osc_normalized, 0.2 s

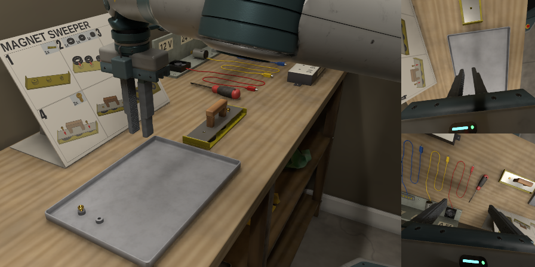R 694 -289 254, 0 0 -100, 0 100 0, 128. L 676 263 112, -1 -1 -100, -98 18 0, 24. Camera 338 875 473, 28 -83 -48, -95 -32 0

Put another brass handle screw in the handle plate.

[0.000, 0.002, 0.001, 0.000, 0.000, 0.000, -1.00, 0.102, 0.331, -0.007, -0.006, -0.011, -0.015, 0.63]
